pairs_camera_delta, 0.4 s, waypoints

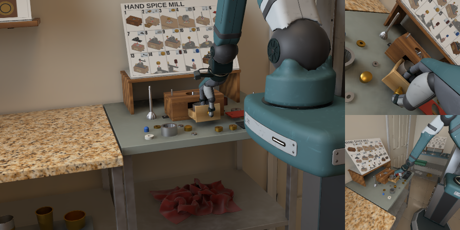R 118 -11 1382, 8 96 27, -28 -23 93, 24, tips 15 29 124, 20 67 125, 3 68 125. Base. Camera 1273, -5 -96 -28

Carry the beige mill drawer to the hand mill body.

position x=-2 y=-1 z=+1 rotation rx=+0.0 ry=+0.5 rz=+0.7 grip=-15 thumb thumb_x=+2 thumb_y=+25 thumb_z=-9 index index_x=+0 index_y=-18 index_z=-6 middle middle_x=+1 middle_y=-9 middle_z=-3
